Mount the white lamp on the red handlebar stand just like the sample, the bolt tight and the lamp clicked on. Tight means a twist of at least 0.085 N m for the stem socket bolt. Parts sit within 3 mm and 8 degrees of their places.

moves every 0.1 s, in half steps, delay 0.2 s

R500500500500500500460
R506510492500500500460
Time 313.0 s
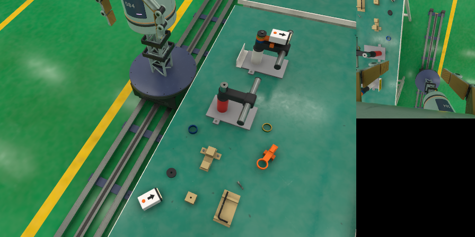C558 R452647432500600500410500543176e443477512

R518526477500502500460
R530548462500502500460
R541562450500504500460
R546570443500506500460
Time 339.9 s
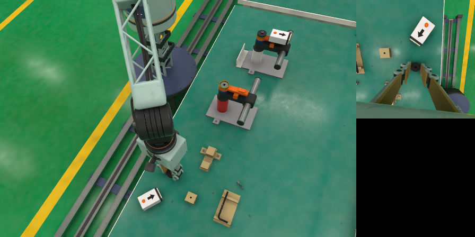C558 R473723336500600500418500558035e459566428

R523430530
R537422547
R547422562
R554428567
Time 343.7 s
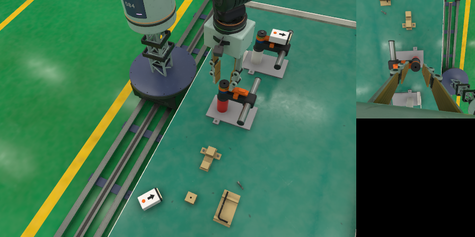C558 R524683402500600500419500558050e488512474

R507476421500470500500
R508502389500454500500
R508528373500446500500
R507538374500444500500
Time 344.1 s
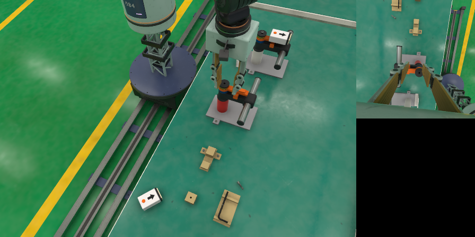C558 R525678390500600500410500545050e488514471

R508546379497446500500
R508554379496446498500
R508560381495448497500
R507566384493448498500
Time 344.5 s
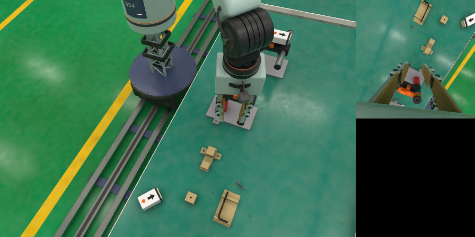C558 R527686364499600503400499506050e489534455

R507572393493450498500
R506574401493454498500
R505578415493458498500
R505578431493462498500
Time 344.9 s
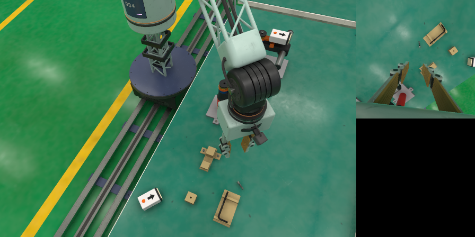C558 R529699341499600503405500469050e491560440

R504568452493474498500
R502556472493488498500
R501532489494496500500
hold
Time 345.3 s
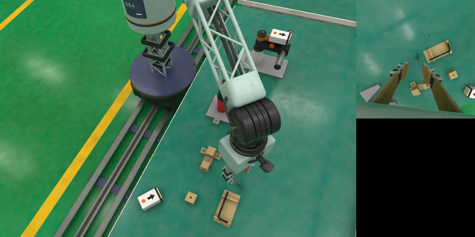C558 R530714329499600502415501448050e491586431

hold
R500500500
R500502500499500498471
R500514500
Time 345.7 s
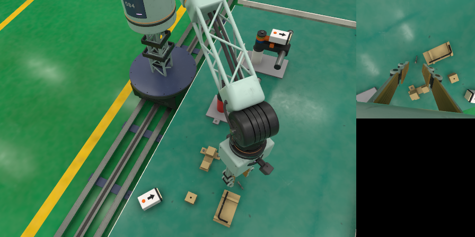C558 R530717328500600500415500447050e492588430

R500526500
R500534500
R500530500
R500516500
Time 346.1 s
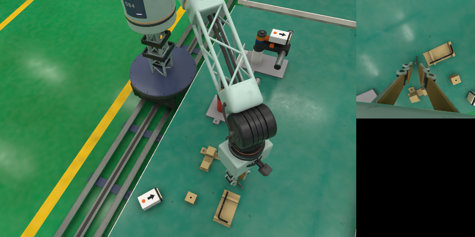C558 R530721328500600500415500447021e492589430

hold
hold
hold
R500500500500500500479
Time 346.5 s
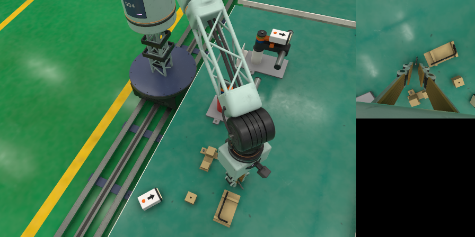C558 R530723328500600500415500447021e492592429

R500500500
hold
hold
hold
hold
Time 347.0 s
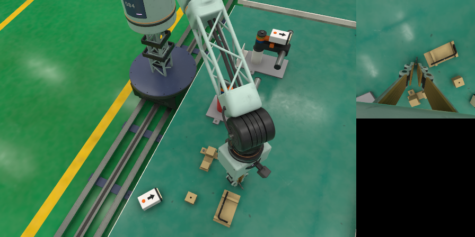C558 R530724328500600500415500447009e492591429

R500498500
R501480510
R500454521498496504500
R500426547495484519500
R499416571495470538500
